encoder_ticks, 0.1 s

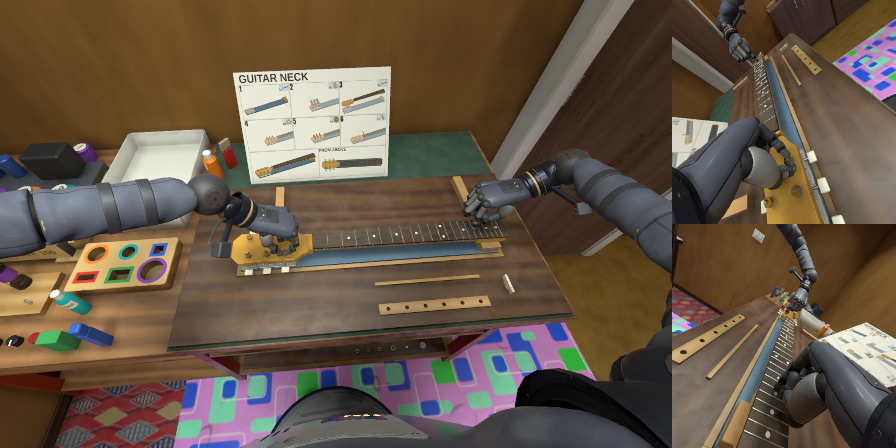R joints 43 61 -54 59 131 -86 -101, 469 -396 931, -6 33 -94, 9 94 33, 0, tips 21 44 80, 19 40 121, 6 43 75, -10 40 66, -22 39 60. L joints 81 36 -108 96 104 -36 -41, 475 53 922, 0 1 -100, -2 100 1, 1, tips 17 -35 124, 16 -58 125, 6 -45 63, -10 -42 56, -22 -41 51. Torso joints 789. Base. Head -9 54. Camera 121 -10 1493, 58 -9 -81, -16 -99 0
2537,2743,1431,2718,3544,1064,894,0,21,44,80,19,40,121,6,43,75,-10,40,66,-22,39,60,2965,2455,818,3141,3234,1635,1579,1,17,-35,124,16,-58,125,6,-45,63,-10,-42,56,-22,-41,51,789,0,0,2048,1945,2663

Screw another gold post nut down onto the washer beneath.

2537,2737,1429,2709,3542,1063,891,0,21,44,80,18,41,122,6,43,75,-10,40,66,-23,38,61,2916,2408,899,3034,3351,1455,1273,0,15,-47,120,18,-46,121,6,-45,63,-10,-42,56,-22,-41,51,789,0,0,2048,1946,2663
